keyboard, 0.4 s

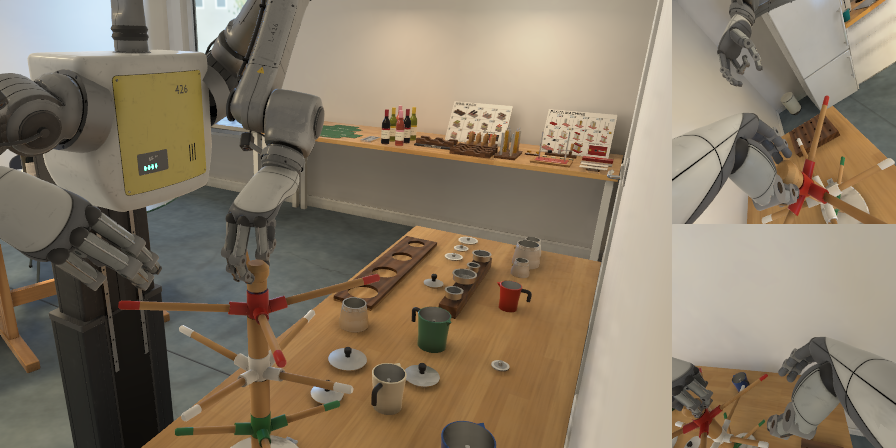R -221 234 514, 35 77 53, 83 1 -56, 58, tips 13 14 134, 26 88 136, 7 88 135, -11 43 71. L -115 329 719, 0 100 0, 39 0 92, 38, tips 14 -22 134, 26 -76 136, 7 -76 136, -10 -43 70. Base. Camera 727, 1 34 94, 100 -2 0

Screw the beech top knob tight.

R> d1 L> x20 thumb 0 -11 -2 index 0 3 -1 middle 0 3 -2 ring 0 0 -3
